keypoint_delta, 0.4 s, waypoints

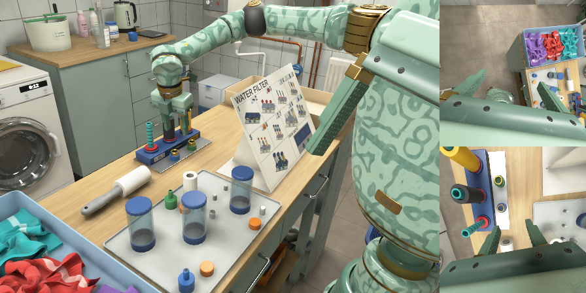R -116 450 863, 7 99 15, 89 0 -45, 53. L 129 155 210, -41 91 -11, -52 -13 85, 110. Base. Camera 598, 1 51 86, 100 -3 0

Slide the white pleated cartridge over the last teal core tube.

R548539336495490523508489557 L500500500 B500500500
